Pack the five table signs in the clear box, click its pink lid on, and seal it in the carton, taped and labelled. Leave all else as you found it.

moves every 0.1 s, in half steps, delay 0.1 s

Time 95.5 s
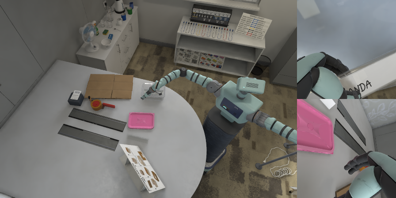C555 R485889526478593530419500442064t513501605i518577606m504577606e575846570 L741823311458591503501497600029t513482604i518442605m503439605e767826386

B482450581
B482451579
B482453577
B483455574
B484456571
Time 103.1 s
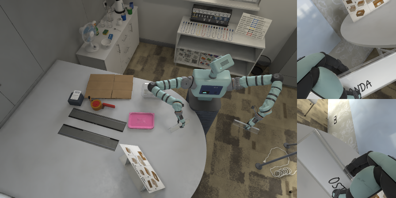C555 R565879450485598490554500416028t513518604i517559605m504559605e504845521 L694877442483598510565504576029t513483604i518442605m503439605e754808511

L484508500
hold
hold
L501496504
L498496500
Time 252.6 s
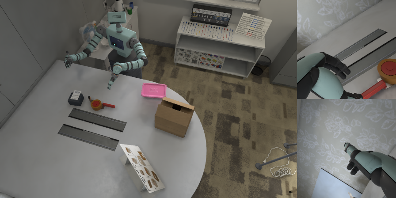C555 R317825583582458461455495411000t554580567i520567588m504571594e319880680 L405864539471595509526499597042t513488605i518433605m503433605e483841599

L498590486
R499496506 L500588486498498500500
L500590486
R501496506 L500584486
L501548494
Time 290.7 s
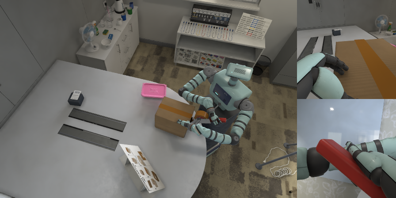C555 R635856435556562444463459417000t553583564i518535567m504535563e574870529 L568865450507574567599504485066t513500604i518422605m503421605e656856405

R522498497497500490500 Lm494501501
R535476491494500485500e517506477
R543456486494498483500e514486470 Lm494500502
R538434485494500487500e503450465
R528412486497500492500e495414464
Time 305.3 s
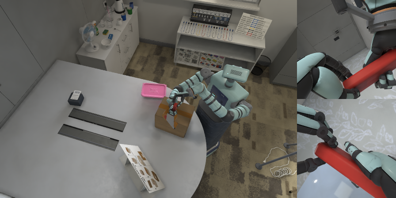C555 R548800430560459431421485441000t555581565i518533566m504534561e564864530 L543789442452531418587503451017t513478604i518449605m503448605e636806427

Lm501511496
hold
hold
R505496503500500500500m500501494
Ri500503501m500503503
Ri500515513m500514520
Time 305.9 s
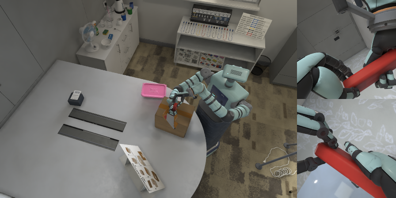C555 R548801430559458431421485441000t555581565i518533566m504534561e564865530 L543789442452531418587503451016t513478604i520449605m504448605e636806427

Ri501522516m500525527
Rt500499501i501524514m500526522
Ri501518508m500517510
Ri500508503m500508503
Ri500502500 Lt504470487
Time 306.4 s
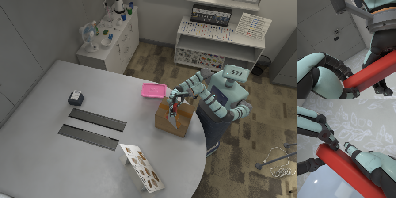C555 R548800430559458431421485441000t554580567i519561585m504561589e564865530 L543789442452531418587503451016t513478604i520450605m504448606e636807427

R497496505i500504502m500506503
R462498517i500504502
R430498532i500505502m500507503 L505496495500496500500
R428498536 L511498476504488497500
R444496532 L518500457506480497500
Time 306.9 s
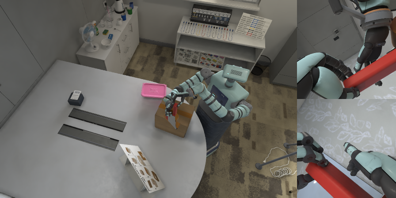C555 R537801434560459431421485441000t554580567i519566588m504569593e564864529 L543790441455531416588502453016t513477604i521450605m504448606e636806427

R463496525 L526500438508472497500
R475496524 L532500421510466497500
R479496523 L533502417512464496500
R481496523502500500500 L533502419512464496500
R483496524504500501500 L530506421512466496500t505470487i496519491m500512494
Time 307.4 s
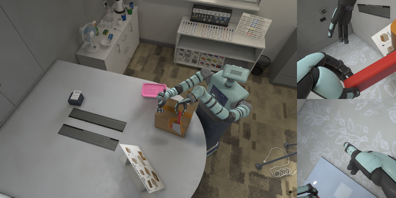C555 R527801441560459431421485441000t554580567i519567588m504571593e562861531 L551792420481541411598502481016t513477604i521450605m504448606e639806424

R486496528506502503500i500493497m500493497 L528514426512466498500
R492498531511504507500i500495497m500494496 L527522430512466498500
R499498534515504510500t499501500i500495497m500494496 L525530432512466500500e499508494
R505500540520504515500t497501500i500495497m500494497 L526538436512466502500
R512500543525506519500t496502500i500494497m500494496 L526546440515468504500
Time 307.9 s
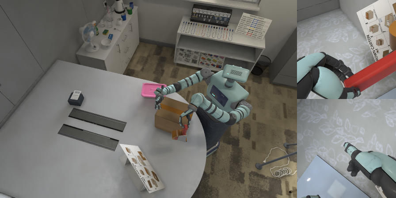C555 R523801448560468426420487441000t554580567i519562585m504565590e559860538 L557798401508550414599501510016t515478604i521450605m504449605e639808422

R516500542529508520500i500494496m500494496 L524552442517470506500
R518502542531506520500t502499500i500499499m500498499 L523554444515470506500
R518502542531506520500 L523556444515470506500
R518502542531508522500 L523554444515470506500
R518504542531506522500 L521550447515472506500
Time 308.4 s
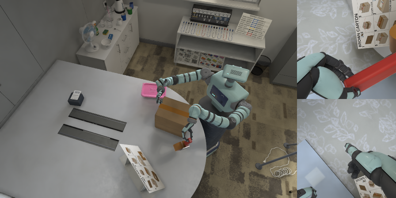C555 R526804460556503418418488444000t553581567i519556582m504558586e553852558 L564816383531564430591501542016t515478604i521450605m504449605e639816416

R518508542531506520500 L520548453513474506500
R520516540531506520500 L517544463511478507500
R520522542531506522500 L516538472509480507500i496520490m500510496
R520528542531506522500 L513532480507482505500
R518534540531508520500 L508528487507486505500
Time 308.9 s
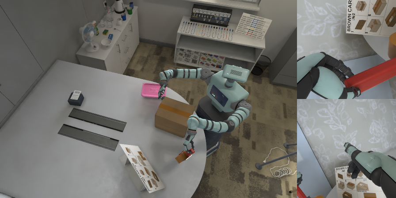C555 R530810471546538420417488446000t554580567i519557582m504558586e553845572 L568830371542573446579500562016t515478604i518449605m504449605e638821415

R518538540531508520500 L507526491505488505500t503470487i499519491
R520540540531506520500 L507524495505488505500
R520540540531506520500 L507522495505488505500
R519540538531506520500 L507522495505490505500t500469487i492521489m500509496
R519542538531506520500 L507524495505488505500
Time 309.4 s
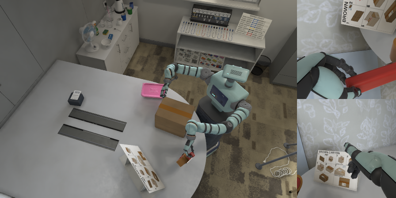C555 R534822481532565431415487449000t554580567i519557582m504558586e555841582 L569838369545576454571500570016t514478604i525452604m504448605e637824415

R519542538531506520500 L507524493503488506500t506469487i493519490m500512494
R519544538533506520500 L507522493503488506500i497518491
R521542535533508520500 L507524495505488505500
R519542536531508520500 L507524495505488505500i496520491m500509497
R519542538531506520500 L507524495505488505500i492521489
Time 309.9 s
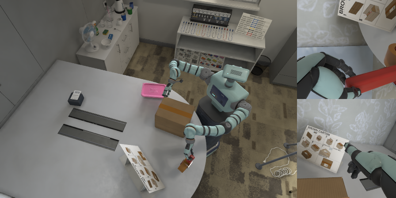C555 R538837493510588455414485451000t554580567i519557582m504558586e559836592 L570847366547580463562500579016t515479604i525451604m504449604e635829415

R519538536529506518500 L507528495505488507500
R516532528524506515500 L507530495505488509500i498519491m501512495
R510516515513502508500 L508518497503492506500
R505502503505500503500 L506504501
Lt503469487m500509496
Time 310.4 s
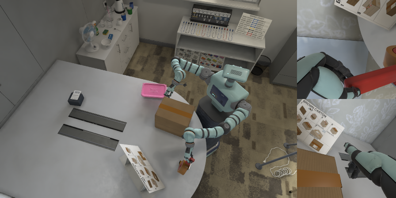C555 R540846500496596472414483452000t554580567i519557582m504558586e560833595 L571853365546584471554500584016t515478604i519450605m504449605e634831416

hold
R504496501
hold
R506496501
R506496499 L506494503
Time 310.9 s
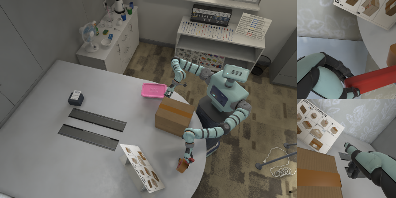C555 R540846500496596473414483451000t554580567i519557582m504558586e560833594 L571854365546584471554499584016t514478604i519450605m504449605e634832415

hold
hold
hold
R504498501 L508532501506492511500e508510485
R505498503502500500500 L514568498511486521500
L519584491513490524500t505470488i498520490m500512494
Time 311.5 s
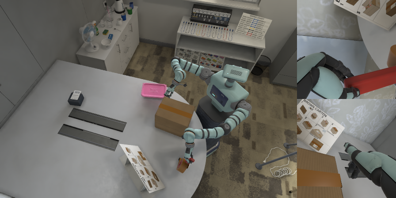C555 R541846500496596473414483451000t554580567i519557582m504558586e560833594 L571859365543587475550500586016t511477604i519450605m504447606e638835411

L524582487516496526500
L527586488516498530500t511472489m500516492
L527584488516498532500t514472489i500518492m501517492
L523582491516500532500
L521580493514500532500t516471488i502516493m501517491
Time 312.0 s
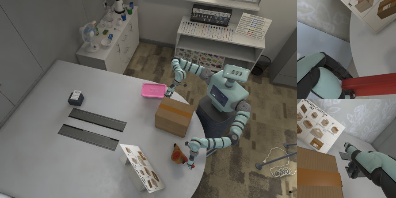C555 R541846500496596474414483451000t554580567i519557582m504558586e560833594 L576881363521597490547499588016t505476603i514450605m503445607e652845399

L519576493514498532500
L517574494514498530500t518471488e554540483
L513570494514500528500
R502498502 L511564494512500527500
L510558497509498523500
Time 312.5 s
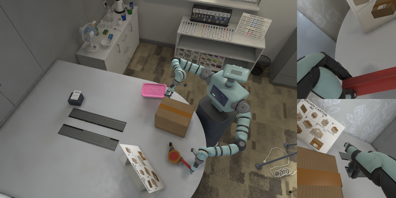C555 R541846500496596474414483451000t554580567i519557582m504558586e560833594 L579904361493600506548498588016t508476603i515449605m504446607e668858393

L508550497509498521500i502518492m500516492
L506544499507498519500
L506538499506498515500t507477492i500514495m500511495
L504522499503498510500t499491498i497505498m500502499
Lt495499500i497499500m500498501
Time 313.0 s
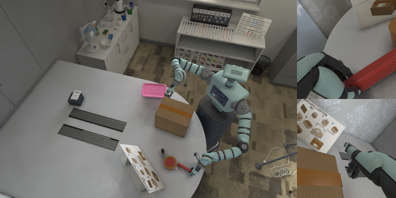C555 R541846500496596474414483451000t554580567i519557582m504558586e560833594 L580918360473595515548500588016t516478604i518450605m504449605e676867393

Lt496500499i499498500m500497500
Lt498501499i499498500m500497500
Lt499501499i499498500m500496500
Lt499504500i499494500m500493500
Lt500509500i500488500m500489499
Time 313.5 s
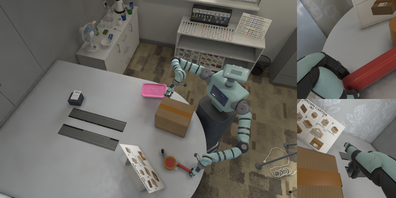C555 R541846500496596474414483451000t554580567i519557582m504558586e560833594 L580919360473595515547500588023t513480604i515446605m504444606e676867393

Li501488500m500490499
Li502492501m500494500
Li502497500
Lt500500501
L502490502
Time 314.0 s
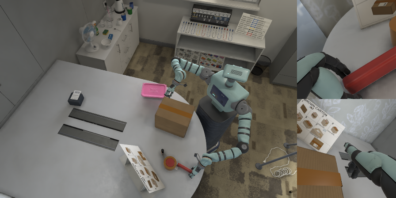C555 R541846500496596474414483451000t554580567i519557582m504558586e560833594 L580919360473595515547500588043t512489604i517433605m504433605e676867393

L502452502
L503412504500502500500
L507394509500504500500
L512392516500506500500
L515394520500508500500e517444490
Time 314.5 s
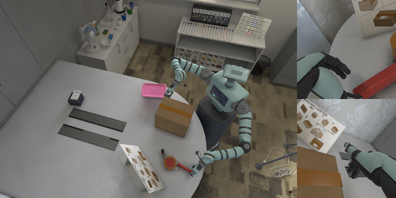C555 R541846500496596474414483451000t554580567i519557582m504558586e560833594 L581901361473595515549500587042t512488605i518433605m504433605e679858390

L517396524502510500500
L518398528502512498500
L518400530500512498500t500503500i500497500m500497500
L518408540498512500500t500508500i500492500m500492500
L517418552496514503500t500513500i500487500m500487500
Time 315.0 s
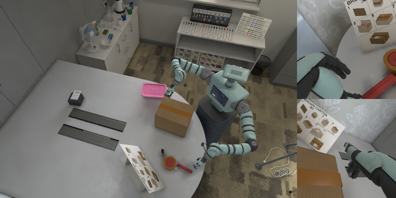C555 R541846500496596474414483451000t554580567i519557582m504558586e560833594 L586873369475595517557501582045t512490605i518432605m504431605e684844389

L517428564494516503500t500517499i500484500m500484500
L517438578492518501500t501518497i500483497m500483498
L516446589492520501500t501515496i500487496m500486497
L515454595490522501500i500492497
L515458599490522501500t500504498
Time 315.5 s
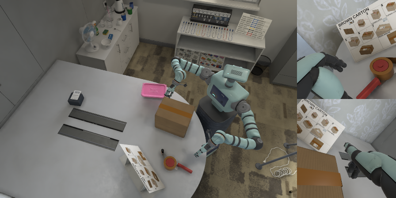C555 R541846500496596474414483451000t554580567i519557582m504558586e560833594 L589858386475596514568507573081t513511603i518410603m503410604e688838389

L516458601490522503500
L516460601490522503500m500499500
L515462593490520503500
L510476557494512501500
L505492522
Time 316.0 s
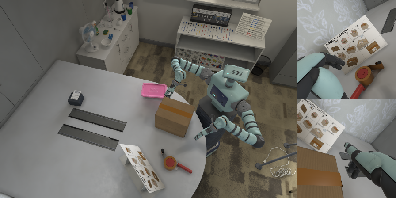C555 R541846500496596474414483451000t554580567i519557582m504558586e560833594 L593847414474596508581517556081t513515601i518406602m503406603e687831390

L503498504502502500500
L502498500
hold
hold
hold
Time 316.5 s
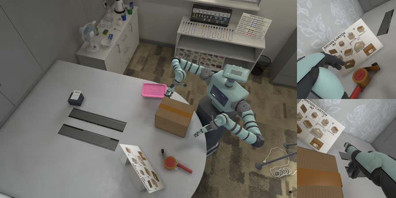C555 R541846500496596474414483451000t554580567i519557582m504558586e560833594 L594847415475596509582516555081t513515601i518406602m503405603e687831390

R501498504 L500498502
hold
R500498502 L500498502
hold
hold
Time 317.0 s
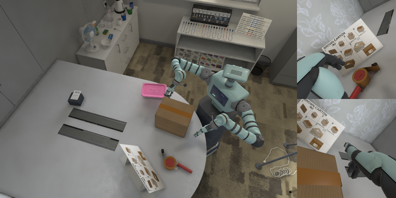C555 R540847500496596474414483451000t554580567i519557582m504558586e560833594 L593847415475596509582516555081t513515601i518406602m503405603e687831390

hold
Lm500501500
R502496502 Lt500499501i499501501m500514500
Lt500498502i497503502m500540491
Lt500496502i496505502m501551473
Lt500496502m502540462
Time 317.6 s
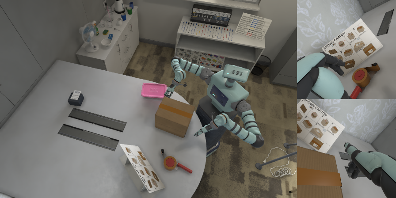C555 R540846500496596474414483451000t554580567i519557582m504558586e560833594 L593847415475596509582516555074t513514602i515409603m504445593e687831390

Li498502501
hold
Lm500501495
Lm500500497
Rt502498501i500500503
Rt510481512i499505513m500495497
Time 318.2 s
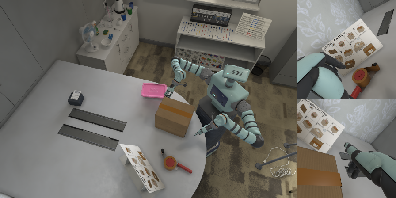C555 R540846500496596474414483451000t554580567i519557582m504558586e560833594 L593847415475596509582516555060t513511603i513412604m505463563e687831390

Rt505455528i496518522m500487491
Rt482432535i496528518m501481483
Rt455432525i495524507m501485483
Rm501491486
Rt474472500i498504499
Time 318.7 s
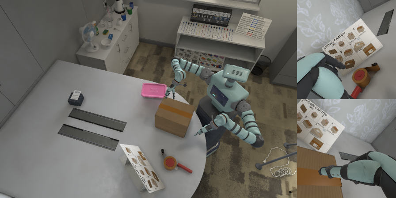C555 R540846500496596474414483451033t544517604i515585605m505540571e560833594 L593847415475596509582516555060t513511603i513412604m505463562e687831390

Rt491486497m500498496
Rt494493498
Rt495497499m500500499
hold
B499494505
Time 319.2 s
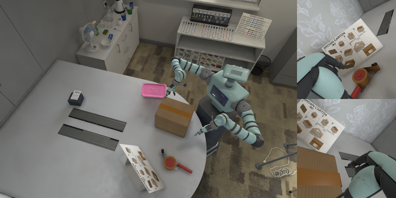C555 R540846500496596474414483451061t514490603i513589604m505537563e560833594 L593847415475596509582516555060t513511603i513412604m505463562e687831390

Rt499500500 B498485514
B496475524
B495466532
B494458539
B493450546
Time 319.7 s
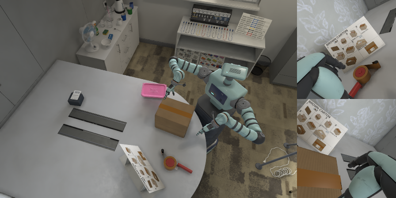C555 R538846501498597474419483444061t513489603i513589604m505537563e547834598 L597847420474596507577517561060t513511603i513412604m505463562e692831407

B493444552
B493440556
B493437559
B493434561
B493434561
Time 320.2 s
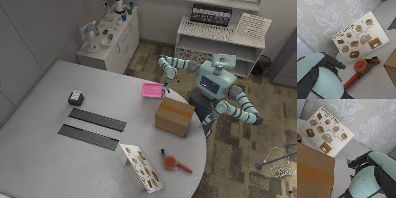C555 R528846504504596474432483428061t513489603i513589604m505537563e516834599 L604847438473596501562517576060t513511603i513412604m505463562e700831446

B493436560
B493439557
B493444552
B493450547
B494457540
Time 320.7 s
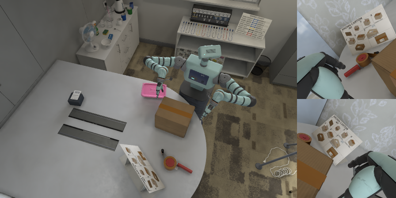C555 R517847505510596475449483415061t513489603i513589604m505537563e487834594 L605846457474596495544517588060t513511603i513412604m505463562e699831484

B495465532
B496474524
B498484515
hold
hold
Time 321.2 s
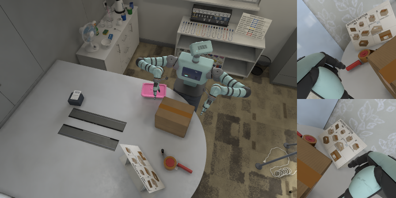C555 R513847504512596476458483411061t513489603i513589604m505537563e476833591 L605846465475596493536517592060t513511603i513412604m505463562e697831498

hold
hold
hold
hold
hold
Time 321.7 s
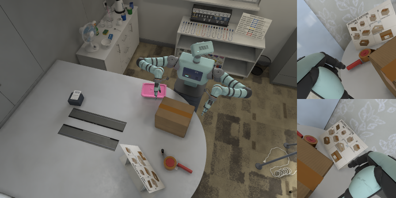C555 R515846503512596477458483411061t513489603i513589604m505537563e476833591 L607847464474596493536516592060t513511603i513412604m505463562e697831498

hold
hold
hold
hold
hold
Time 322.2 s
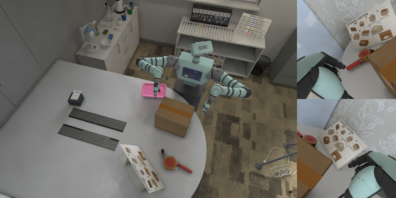C555 R514847504512596476458483411061t513489603i513589604m505537563e476833591 L606847464474596493536516592060t513511603i513412604m505463562e697831498

hold
hold
hold
hold
hold
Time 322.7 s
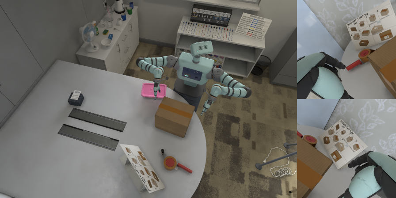C555 R514846504512596476458483411061t513489603i513589604m505537563e476833591 L606847464474596493536517592060t513511603i513412604m505463562e697831498

hold
hold
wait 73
R492516503486498502500t500502501i500494502 L498516500489502510500t500494501i500502500
R484534504472496504500t500507501i500490501 L498534500476504517500t500491501i500505501
R483540506466494505500t500510501i500492501 L498538502472506520500t500492501i500505501
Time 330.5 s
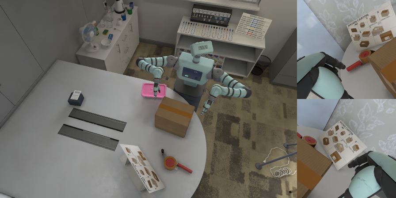C555 R512849503511595470459477412058t513491604i513586605m505537563e474838597 L605850463470594487536524590055t513507604i513415605m505463562e700835499

R485540508466494505500t500507501i500495500 L496538503474506520500t500495500i500503499
R485540506467494507500t499501500 L496538501474506520500i500500499
R484542502467494507500t500505501i500493501m500500499 L496542499472506520500
R488548498469494506500t500502500i500499500m501500500 L491550495472506520500t500497500
R495556491471494506500t500502500i500498500m500500499 L485558494474504518500t500499500i500501500
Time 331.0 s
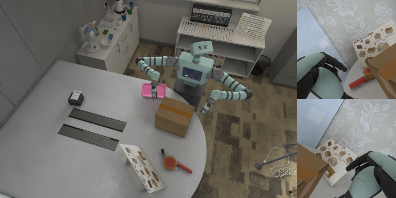C555 R508860503509583444465450420046t513499605i513577606m505537562e473848609 L604860463454583469534549580046t513500604i513420606m505463562e706846502

R504570481471498508500t500505500i500495500m500500498 L477568493476502515500
R511576474473500510500t500499500i500502500m499500500 L471574492476500513500t500501500
R521562473481500507500m500500501 L466562499479500509500
R531540478487500506500 L463542507487500506500
R536518483 L463518513
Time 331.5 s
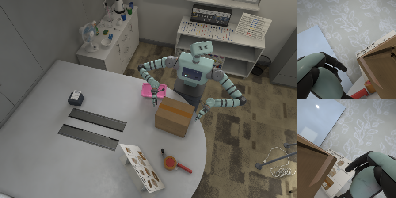C555 R511879496506567426472430435044t513501605i513577606m505537562e479879608 L595878460442567453528571565045t513500604i513421606m505463562e700875504

R535502487 L466502517e464522487
R529496490 L474498516e470512488
R521496493 L481496511e477508491
R514498498 L489496508
Rt501502500i502497500 L495498505
